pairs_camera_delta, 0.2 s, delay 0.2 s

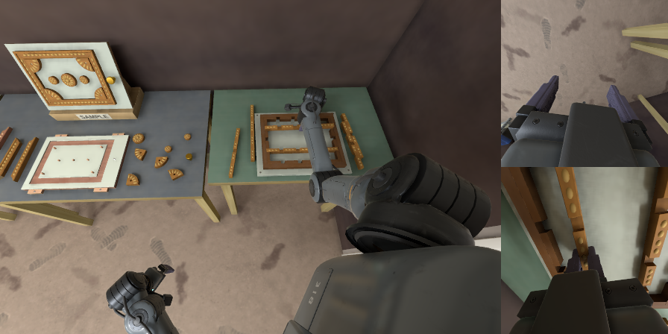R 247 -193 956, 2 35 94, 3 94 -35, 16. L -319 409 703, 0 44 90, 54 -76 37, 94. Base. Head -58 64. Camera 1638, 0 -44 -90

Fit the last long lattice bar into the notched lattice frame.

R: position x=-1 y=+4 z=+4 rotation rx=-2.5 ry=-0.8 rz=+0.9 grip=-16 | L: position x=+0 y=+0 z=+0 | base forward=+0 left=+0 turn_left=+0.0
